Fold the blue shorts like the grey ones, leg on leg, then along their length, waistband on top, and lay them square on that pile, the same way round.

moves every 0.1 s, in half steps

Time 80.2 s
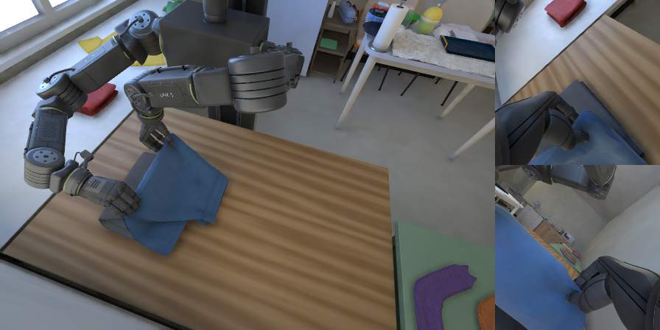C553 R439639317551585487583448480001t515530604i518545606m502542607r489539603l476540592e373618394 L449639367551585488583448480003t512475605i518459605m503459606r489460603l477460592e508560337

R480522511 L480522513
R476524512499500496500 L478524515499500496500
R476526514499500496500 L476524514497500495500e462530504
R476526514499500496500 L476526514e462536503
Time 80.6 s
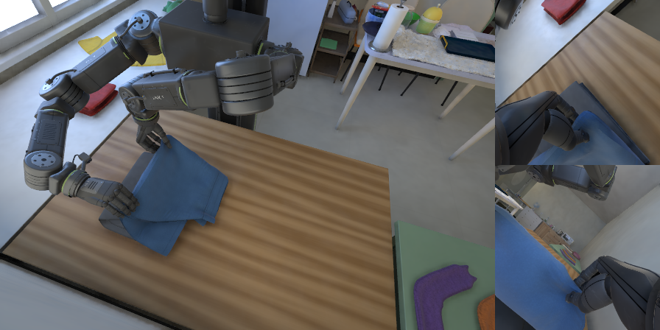C553 R435642318553584487582445481001t515530604i518545606m502542607r489539603l476540592e372621397 L445642368553584487581445480003t512475605i518459605m503459606r489460603l477460592e502562338

R476526512i497475488 L476526514499500496500e467540500
R476524512499500498500 L476526512e469542500
R476524512 L476524512499500498500e471542501
R476524512499500498500t503539478 L476524512e473542501
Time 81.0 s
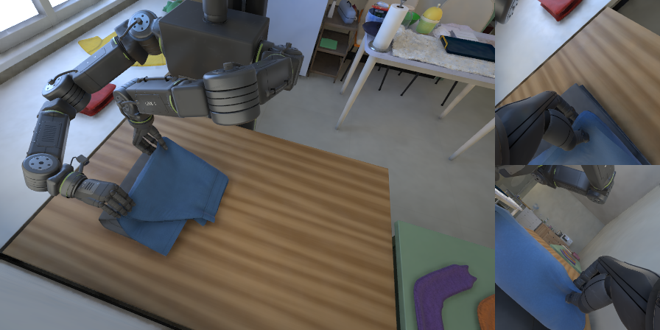C553 R431647320554583487581444481001t515529605i518545606m502542607r489539603l476540592e372623399 L441647370555583487580444480003t512475605i518459605m503459606r489460603l477460592e497569338

R477524510 L476524512e473546501
R477526510 L476524512e475546502
R477524510501500498500 L476526512501500498500e474546504
R477526510 L476524512e473540508
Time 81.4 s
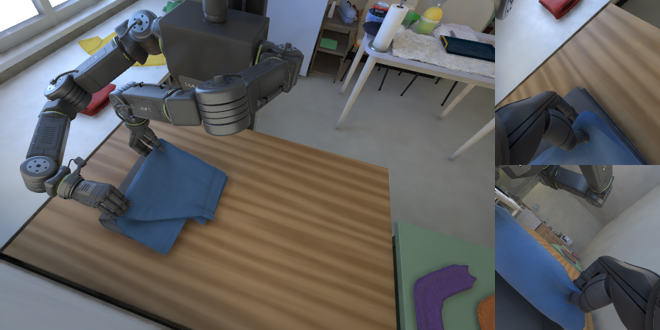C553 R427651321555582487580443481001t515529605i518545606m502542607r489539603l476540592e371624402 L437651371555582486580443480003t512475605i518459605m503459606r489460603l477460592e493575338

R477524510 L476524512e475540508
R474524512 L476524512498500499500e475544508
R474524512 L474524512e477544509
R475524510 L474524512e479542509
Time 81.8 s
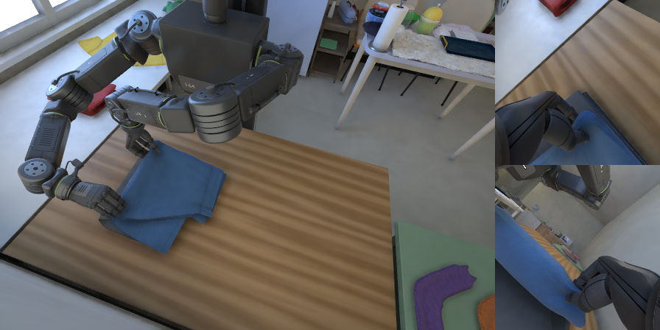C553 R423655323556582487580443481001t515529605i518545606m502542607r489539603l476540592e371625403 L433655373556582486579442480003t512475605i518459605m503459606r489460603l477460592e489582340

R475526510 L474524512e479542511
R475524510 L474524512e481546510
R475524510 L474524512e480546511
R477524510i497475487 L477524510e480542513
